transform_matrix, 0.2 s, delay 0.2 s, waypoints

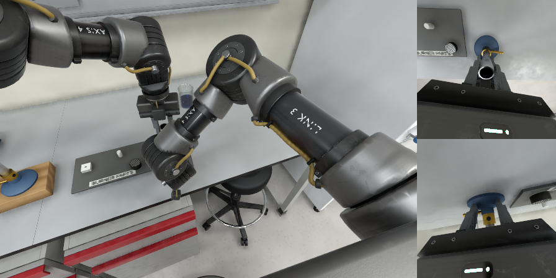R 548 -5 26, 71 6 -70, -9 100 0, 40. L 581 -5 153, 1 0 -100, -13 -99 0, 31. Camera 126 -22 576, 65 -18 -73, -27 -96 0
right matrix: -0.700 -0.088 0.708 0.548 -0.061 0.996 0.063 -0.005 -0.711 0.001 -0.703 0.026; gripper: 0.040
left matrix: 0.992 -0.125 0.006 0.581 -0.125 -0.992 0.001 -0.005 0.006 -0.002 -1.000 0.153; gripper: 0.031

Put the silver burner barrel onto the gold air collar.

right matrix: -0.702 -0.093 0.706 0.549 -0.069 0.996 0.062 -0.005 -0.709 -0.006 -0.705 0.023
left matrix: 0.482 -0.876 0.001 0.579 -0.876 -0.482 -0.001 -0.005 0.001 0.000 -1.000 0.151; gripper: 0.000
